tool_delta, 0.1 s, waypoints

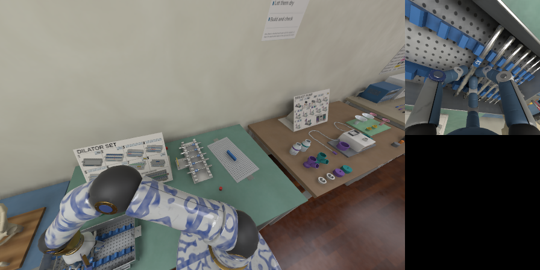R -464 738 64, -15 99 -5, -92 -16 -35, 14, tips 0 -18 147, 10 8 145, -10 8 145. Base. Camera 768, 0 70 72, 100 0 0

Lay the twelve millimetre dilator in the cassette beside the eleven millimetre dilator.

R500500499501501499514t500499501i509503503m491502503 B501500500
